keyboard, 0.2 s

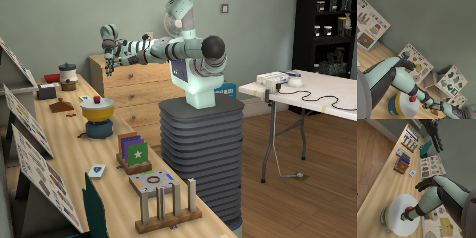R -338 471 1997, 0 100 -1, -2 -1 -100, 70, tips 12 -2 105, 17 80 106, 4 81 106. L -275 369 1821, -65 5 76, 71 -33 63, 81, tips 13 10 103, 18 -89 104, 3 -89 105. Base. Camera 783, -1 34 94, 100 2 0

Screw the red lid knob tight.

esc
